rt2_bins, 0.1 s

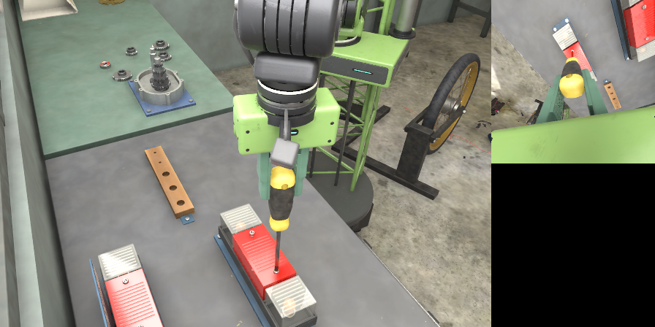R 1029 230 1180, 0 0 -100, 61 -79 0, 30. Base. Camera 1406 381 1566, -68 -36 -64, -47 88 0

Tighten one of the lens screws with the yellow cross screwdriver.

0 128 128 128 128 128 97 203 128 128 128
